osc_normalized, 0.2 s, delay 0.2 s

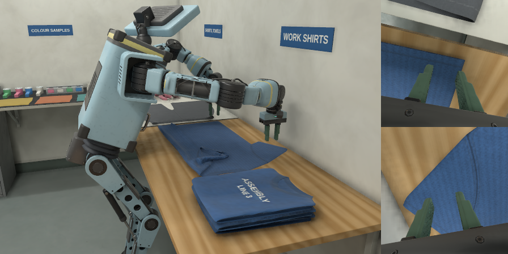R 613 -283 83, 1 1 -100, -100 0 -1, 36. L 553 263 58, -1 0 -100, 100 0 -1, 36. Base. Camera -163 -1523 588, 29 91 -30, 95 -30 -1

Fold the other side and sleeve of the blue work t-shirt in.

[0.036, -0.006, -0.109, 0.000, 0.000, 0.000, 0.35, 0.022, 0.002, -0.070, 0.000, 0.003, 0.013, 0.34, 0.000, 0.000, 0.000]
